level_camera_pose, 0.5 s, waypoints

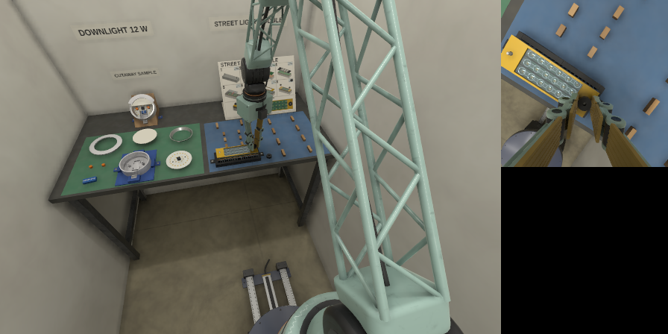R 16 677 754, 0 100 0, 79 0 61, 24. Camera 755, 0 74 67, 100 0 0
R504669439500600500579500561024

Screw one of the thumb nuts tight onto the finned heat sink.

R504669439500600500589500545036
